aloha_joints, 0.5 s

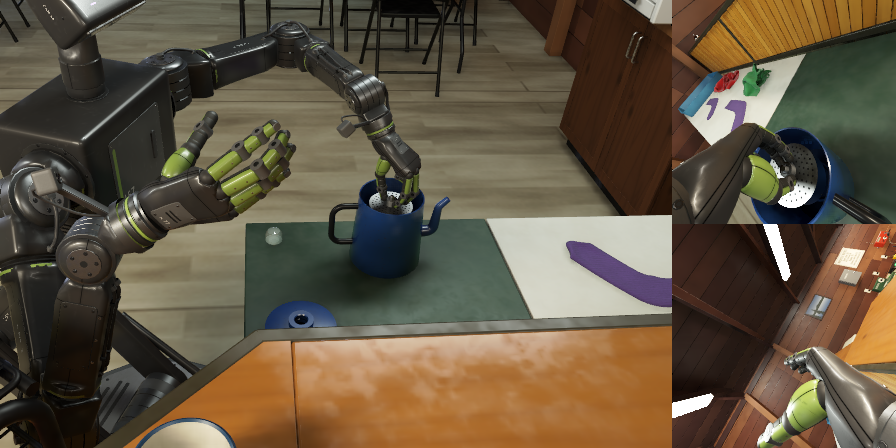R joints 33 39 19 136 -124 43 -70, 396 -250 561, 32 82 47, 84 -47 27, 96, tips 15 -12 123, 21 106 124, 4 106 125, -13 107 122, -28 104 102. L joints 93 60 -91 106 75 -61 35, 520 243 159, -5 -1 -100, -96 28 5, 15, tips 14 -30 124, 24 -60 125, 6 -61 125, -10 -42 59, -21 -41 54. Torso joints 387. Base. Camera 638 -825 909, -17 77 -61, 97 25 6
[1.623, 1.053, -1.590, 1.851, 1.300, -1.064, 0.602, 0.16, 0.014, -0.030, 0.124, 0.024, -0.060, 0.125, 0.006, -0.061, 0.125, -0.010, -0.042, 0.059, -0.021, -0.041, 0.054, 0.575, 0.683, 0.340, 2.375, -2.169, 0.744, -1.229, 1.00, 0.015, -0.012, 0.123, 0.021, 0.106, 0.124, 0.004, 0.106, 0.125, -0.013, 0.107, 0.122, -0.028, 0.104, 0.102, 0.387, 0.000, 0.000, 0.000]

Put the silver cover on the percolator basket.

[1.665, 1.081, -1.561, 1.868, 1.350, -1.067, 0.582, 0.19, 0.014, -0.028, 0.124, 0.024, -0.062, 0.125, 0.006, -0.062, 0.125, -0.010, -0.042, 0.060, -0.021, -0.041, 0.054, 0.578, 0.683, 0.340, 2.375, -2.169, 0.746, -1.227, 1.00, 0.015, -0.012, 0.123, 0.021, 0.106, 0.124, 0.004, 0.106, 0.125, -0.013, 0.107, 0.122, -0.028, 0.104, 0.102, 0.387, 0.000, 0.000, 0.000]
